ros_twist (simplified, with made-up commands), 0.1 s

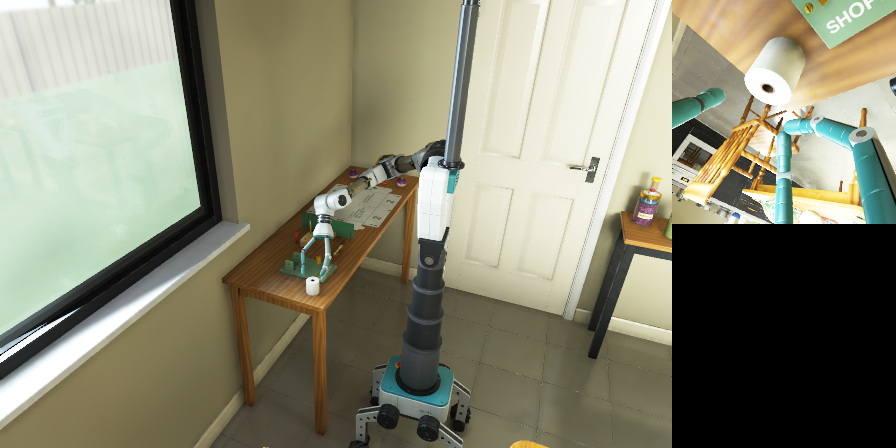R 429 56 895, -17 62 -76, -97 -26 0, 44, tips 0 -71 200, 6 4 200, -6 4 200. Base. Camera -177 1539 2009, 30 -82 -48, -94 -34 0

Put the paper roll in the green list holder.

twist: {linear: {x: 0.000, y: 0.000, z: 0.000}, angular: {x: 0.00, y: 0.00, z: 0.00}}
gripper: {position: 0.044}
thumb: {thumb_x: 0.000, thumb_y: 0.000, thumb_z: 0.000}
index: {index_x: 0.000, index_y: 0.000, index_z: 0.000}
middle: {middle_x: 0.000, middle_y: 0.000, middle_z: 0.000}
cmd_vel: {linear: {x: 0.000, y: 0.000}, angular: {z: 0.00}}
